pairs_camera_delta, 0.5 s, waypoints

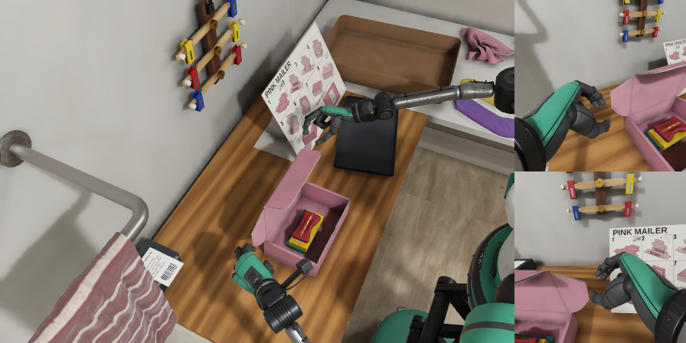R 168 -107 1350, -58 75 32, -72 -65 23, 32, tips 15 24 124, 24 71 125, 6 71 125, -10 40 66, -22 39 60. L 3 214 1109, 14 -1 99, 81 58 -11, 32, tips 15 -23 124, 24 -70 125, 7 -70 125, -10 -40 66, -22 -39 59. Base. Camera 1195, -4 -62 -79

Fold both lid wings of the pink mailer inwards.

R: position x=+0 y=+0 z=+0 grip=+1 thumb thumb_x=+0 thumb_y=+0 thumb_z=+0 index index_x=+0 index_y=+0 index_z=+0 middle middle_x=+0 middle_y=+0 middle_z=+0 ring ring_x=+0 ring_y=+0 ring_z=+0 little little_x=+0 little_y=-1 little_z=+0 | L: position x=-34 y=-32 z=+22 rotation rx=+5.3 ry=-5.1 rz=-16.0 thumb thumb_x=+0 thumb_y=+0 thumb_z=+0 index index_x=+1 index_y=+0 index_z=+0 middle middle_x=+0 middle_y=+0 middle_z=+0 ring ring_x=+0 ring_y=+0 ring_z=+0 little little_x=+1 little_y=+0 little_z=-1 | base forward=+0 left=+0 turn_left=+0.0
